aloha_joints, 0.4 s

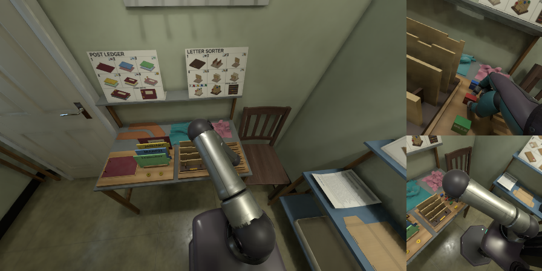R joints -22 74 -35 109 -26 -67 59, 575 24 53, 26 34 -90, 96 2 29, 3, tips 15 33 124, 16 58 125, 6 44 74, -10 40 66, -21 39 59. Torso joints 744. Base. Camera 21 147 868, 66 -6 -75, -9 -100 0
[-0.376, 1.291, -0.604, 1.896, -0.460, -1.163, 1.027, 0.03, 0.015, 0.033, 0.124, 0.016, 0.058, 0.125, 0.006, 0.044, 0.074, -0.010, 0.040, 0.066, -0.021, 0.039, 0.059, 0.744, 0.000, 0.000, 0.000]

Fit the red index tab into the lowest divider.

[-0.388, 1.231, -0.620, 1.923, -0.504, -1.123, 1.059, 0.00, 0.016, 0.042, 0.122, 0.017, 0.052, 0.123, 0.006, 0.044, 0.069, -0.010, 0.040, 0.060, -0.020, 0.040, 0.055, 0.744, 0.000, 0.000, 0.000]
